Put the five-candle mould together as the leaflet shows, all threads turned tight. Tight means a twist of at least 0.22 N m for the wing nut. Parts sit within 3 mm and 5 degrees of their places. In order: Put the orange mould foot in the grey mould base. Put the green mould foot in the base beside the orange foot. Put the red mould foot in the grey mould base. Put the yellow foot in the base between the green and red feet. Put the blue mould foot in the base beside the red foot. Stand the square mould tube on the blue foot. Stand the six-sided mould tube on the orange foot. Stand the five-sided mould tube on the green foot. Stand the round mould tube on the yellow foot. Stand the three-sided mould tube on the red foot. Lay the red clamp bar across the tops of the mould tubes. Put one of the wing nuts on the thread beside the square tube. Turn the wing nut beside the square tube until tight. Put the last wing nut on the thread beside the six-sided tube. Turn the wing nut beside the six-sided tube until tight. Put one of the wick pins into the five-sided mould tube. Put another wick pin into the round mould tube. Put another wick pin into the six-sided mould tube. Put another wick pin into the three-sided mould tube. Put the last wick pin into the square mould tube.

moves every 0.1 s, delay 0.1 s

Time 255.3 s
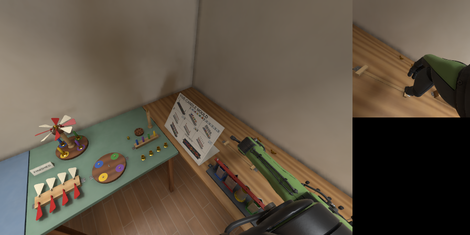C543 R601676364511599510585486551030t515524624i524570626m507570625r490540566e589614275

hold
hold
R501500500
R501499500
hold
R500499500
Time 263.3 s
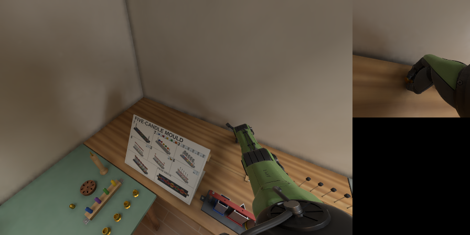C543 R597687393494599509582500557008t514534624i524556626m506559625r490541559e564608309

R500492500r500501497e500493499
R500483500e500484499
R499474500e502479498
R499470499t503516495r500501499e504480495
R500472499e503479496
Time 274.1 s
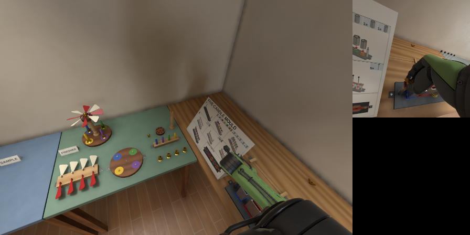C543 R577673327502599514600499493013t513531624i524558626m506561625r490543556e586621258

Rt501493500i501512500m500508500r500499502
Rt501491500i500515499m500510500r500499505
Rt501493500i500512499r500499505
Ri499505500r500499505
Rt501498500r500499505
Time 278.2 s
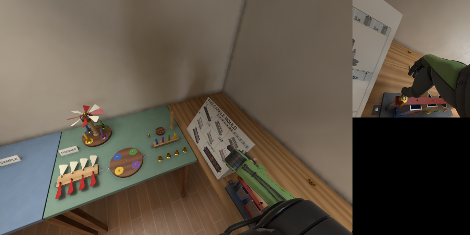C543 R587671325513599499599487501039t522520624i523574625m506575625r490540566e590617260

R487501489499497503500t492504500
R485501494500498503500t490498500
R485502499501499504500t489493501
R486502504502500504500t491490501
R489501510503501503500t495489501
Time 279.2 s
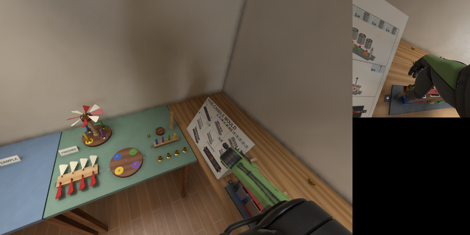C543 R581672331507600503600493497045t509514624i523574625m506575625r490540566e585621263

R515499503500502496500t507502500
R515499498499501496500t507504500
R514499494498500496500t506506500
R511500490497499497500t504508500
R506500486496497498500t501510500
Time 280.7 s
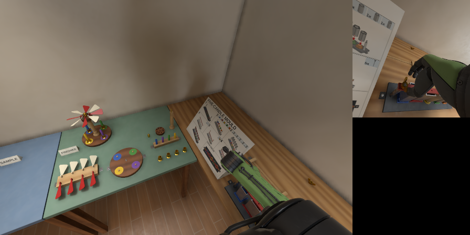C543 R579672326506600502600494501038t509521624i523574625m506575625r490541566e586621260

R503500514502504500500t504494501
R508499511501504498500t505496501
R512499508501504497500t507498500
R515499504500503496500t508501500
R515500499499501496500t508503500
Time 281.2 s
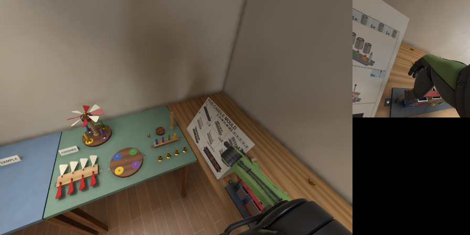C543 R584672331509600503599491495047t512512624i523574625m506575625r490540566e586620264

R514499494498500496500t506506500
R511499490497499497500t504508500
R507500487496497497500t502510500
R502500485496496499500t500510499
R497500484497496500500t496509499
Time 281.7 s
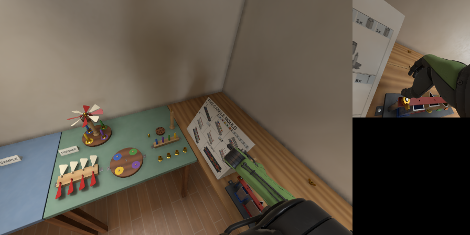C543 R587672326513599499599487499040t522519624i523574625m506575625r490540566e589618261

R492501485498496501500t494506499
R488501489499497502500t492504499
R485501492500497503500t490500500
R485502498501498504500t490495501
R485502503501500504500t491491501
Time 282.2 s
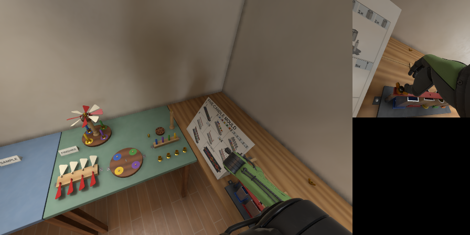C543 R582672323509600499600491503030t515530623i523574625m506575625r490540566e588619258

R488501508502502503500t494489501
R492501512503502502500t498489501
R498501514503503501500t501490501
R503500514502504500500t503492501
R508500511501504498500t505495501
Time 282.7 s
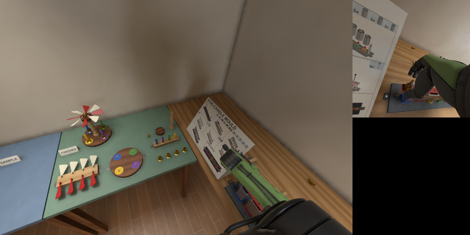C543 R580673329506600503600494498043t508516624i523574625m506575625r490541566e585621262

R511499508501503498500t507498501
R508499504500502498500t508501501
R504500502500501499500t510505501
Rt509508500
Rt508509500
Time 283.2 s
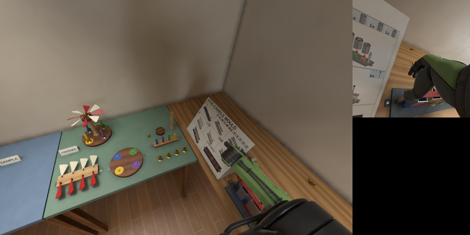C543 R582672331508600503600492495048t513512625i523574625m506575625r490540566e585621264

Rt507510500
Rt506510500
Rt506511499
Rt505511499
Rt505511498
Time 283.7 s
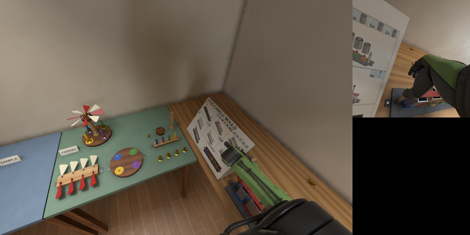C543 R583672331508600503600492495044t515515625i523574625m506575625r490540566e585621264

Rt505512498
R502500501
R504500501t504512498
R506500501500501499500t504512498
R510500499499501498500t504513498
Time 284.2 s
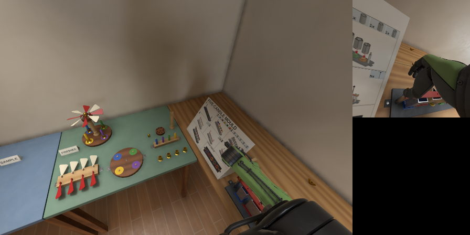C543 R583672331509600503600492495044t516516625i523574625m506575625r490540566e586620264

R513499497498501497500t504514498
R511499497t504516498
Rt502520498
R506501498t502523497
Rt501525497
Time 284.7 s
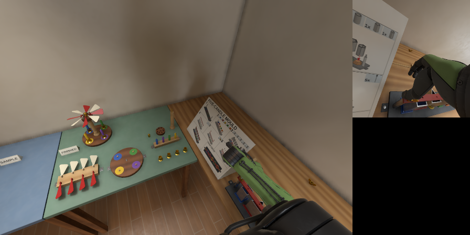C543 R586672330511599502599489494049t517510625i523574625m506575625r490540566e587620264

Rt501527496
Rt501528496
Rt500529495
R509501496499500498500t500530494
R515500492498499497500t500531494
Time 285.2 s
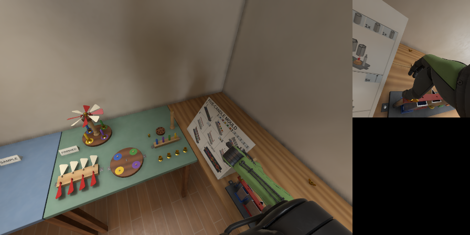C543 R586672330511599502599489495047t517512625i523574625m506575625r490541566e588619264

R517500490497499496500t500532493
R514501491497500497500t498535493
Rt496539492
R511502494t494540491
Rt493541490
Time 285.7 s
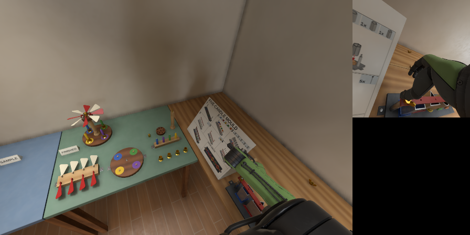C543 R588672329513599501599487496051t521508625i523574625m506575625r490540566e590618263

Rt492542490
Rt492542489
Rt491543489
R510502493
R506502496499501500500t491543488
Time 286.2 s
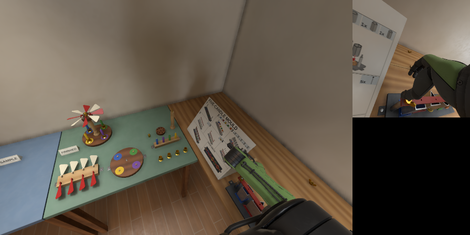C543 R588672329513599501599487495050t519509625i523574625m506575625r490540566e589619262

R501502498500501501500t490543488
R496501501501500502500
R493499503502499503500t493538488
R496495501502498501500t495534489
R500493498501497500500t497529490
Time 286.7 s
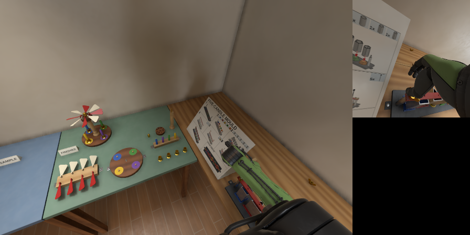C543 R583672332508600505600492495033t510526623i523574625m506575625r490540566e586620264

R503495496t499524491
Rt499522492
Rt499521493
Rt500517495
R504500497499499499500t500514496
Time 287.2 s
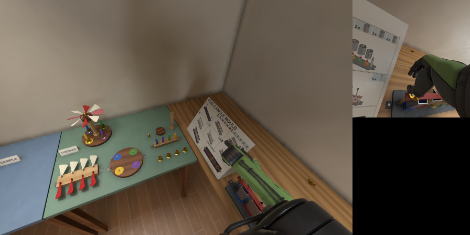C543 R583670332509599505600491496029t511530622i523574625m506575625r490540566e587620264

R504492497501497498500t500512497
R504486497502495498500t500509498
R503489497502496498500t500504499
Rt503485504
Rt503482504
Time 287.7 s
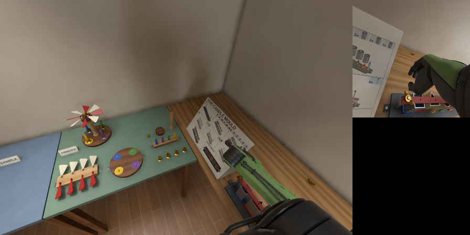C543 R583666332510599509599489501028t513531622i523574625m506575625r490540566e589617263

Rt503485503
Rt501492501
hold
hold
R500500499
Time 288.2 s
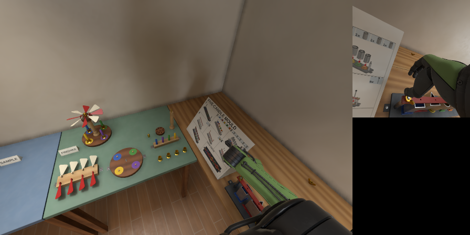C543 R583666332510599508599489501039t515520624i523574625m506575625r490540566e589617263

hold
hold
hold
B501500496
B504500488
B508500475
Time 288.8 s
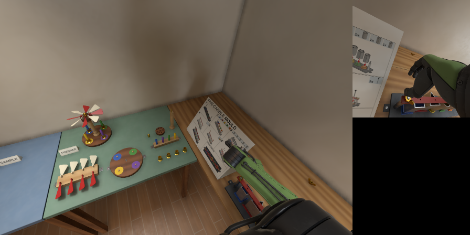C543 R583666332511599508599489501040t515520624i523574625m506575625r490540566e590617263

B513500463
B517499451
R501501500 B521499441
B523499433
B525498427
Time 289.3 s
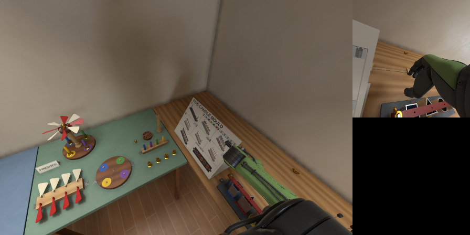C543 R584666331511599508599489501040t515520624i523574625m506575625r490540566e590617263

B527498421
B528498419
R500500500 B528498420
B528498420
B527498423
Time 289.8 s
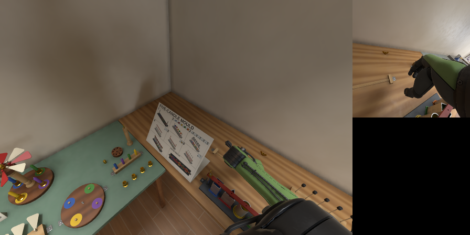C543 R584666331511599508599489501040t515520624i523574625m506575625r490540566e591617261

B525498428
B522498435
B520499445
B516499455
R499499500 B512499466
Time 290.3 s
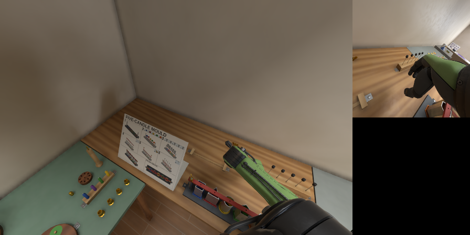C543 R584666331511599508599489501040t515520624i523574625m506575625r490540566e590617263

B508499477
B504500490
R500499500
hold
hold
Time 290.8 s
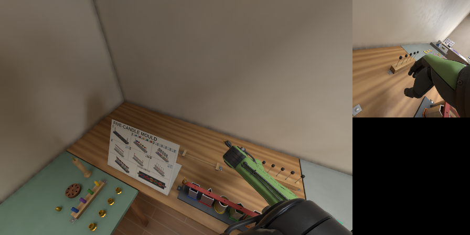C543 R583666332511599508599489501040t515520624i523574625m506575625r490540566e589617263

hold
R501504513499497501500t500503500i500497500m500497500
R503509527497493502500t500505500i500495500m500496500
R504513542496488503500m500496500
R505514550495485503500t501503500i500498500m500499500
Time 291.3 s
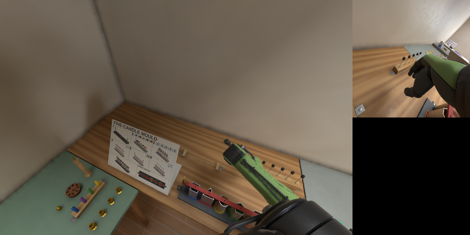C543 R584669339508599506599491508033t515523624i523570625m506572625r490540566e586619268

R506513554495483503500t501513497i500494498m500494498r500500498
R506511555495482503500t500503500i500498500m500499500r500499500
R505509553496481502500t501509498i500495499m500495499r500500498
R504507551496481502500t500493501i500503501m500502501r500500501
R504505548497481501500t500494501r500500501
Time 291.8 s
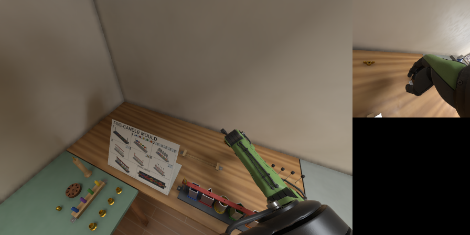C543 R587675368502600497591499541019t516532623i523565625m506567624r490540564e576619285

R503504546497481501500
R501502543498480500500
R499500540498480499500
R498498537499480498500
R496497535500481498500
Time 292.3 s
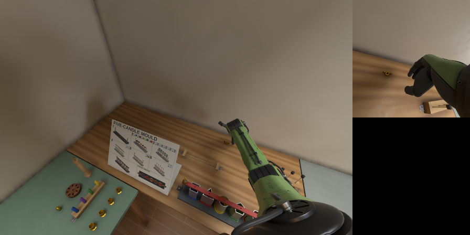C543 R587677390504600493572502570029t515525624i523569625m506570625r490540566e566613302

R495496530500482498500
R494496525500484498500
R495496518500488498500
R496497512501492498500
R498498506501496499500
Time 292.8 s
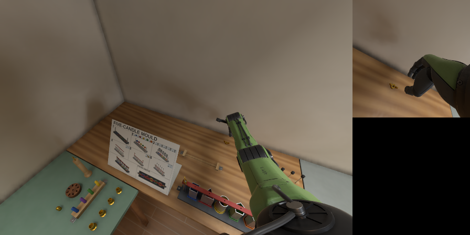C543 R585675401509599494554501584029t515525624i523569625m506570625r490540566e560606312

hold
R500499500500500500500
hold
R500500500
R500504500e500504500
R500510500e500511500
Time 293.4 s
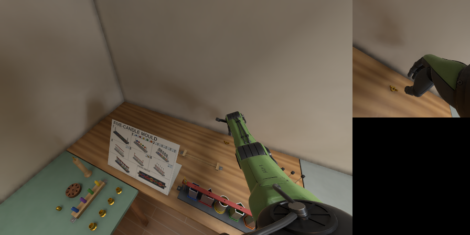C543 R585675402509599495552500586029t515525624i523569625m506570625r490540566e559606313

R500519500e500518500
R500525500e499521501
R500529500e497521503
R500527500e498521502
R499525500e499522501
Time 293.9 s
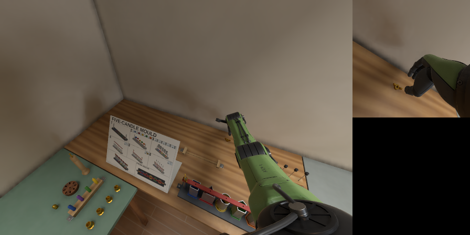C543 R585676402509599494551500586029t515525624i523569625m506570625r490540566e559606314

R499523500e500523500
R500523500e500523500
R500522500e500523500
R500523500e500522500
R500520500e501523499
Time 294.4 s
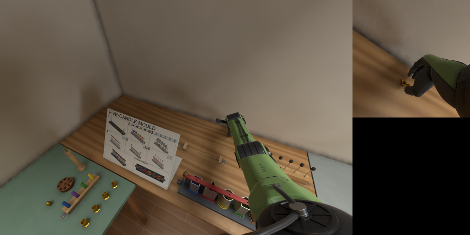C543 R585676402509599494551500586029t515525624i523569625m506570625r490540566e559606313

R500515500e502523498
Re502514498
hold
Ri501501500
R499501500
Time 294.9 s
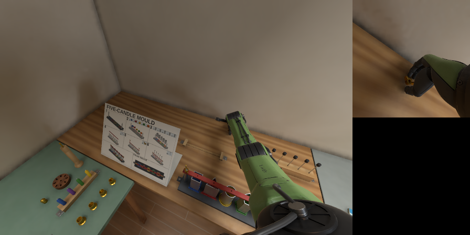C543 R585674402510599495552500586029t515525624i523569625m506570625r490540566e560605313

R499501500
Rt500503500i500498500m500498500
Rt500505500i500496500m500496500
hold
Rt500504500i500496500m500496500
